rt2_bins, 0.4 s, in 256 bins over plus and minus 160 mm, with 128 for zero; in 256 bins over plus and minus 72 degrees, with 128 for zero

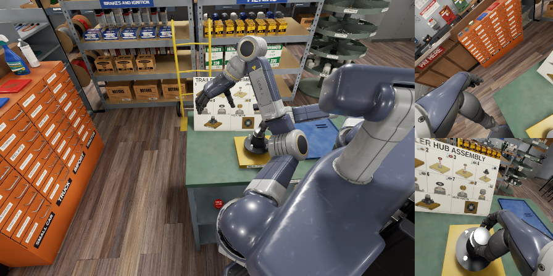R 460 -232 153, 29 18 -94, 53 -85 0, 40, tips 16 19 124, 24 74 125, 6 73 125, -10 43 56, -22 42 51. L 484 5 375, 2 -10 -99, -56 -82 8, 96, tips 15 12 123, 21 -106 124, 4 -106 125, -13 -107 122, -28 -104 102. Base. Camera -29 370 813, 61 -39 -69, -55 -84 -2

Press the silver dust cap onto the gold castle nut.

0 128 128 113 128 128 128 189 128 128 128 128 128 128 128 128 128 128 128 128 128 128 128 127 128 128 128 128 128 0 128 128 128 128 128 128 128 128 128 128 128 128 128 128 128 128 128 128
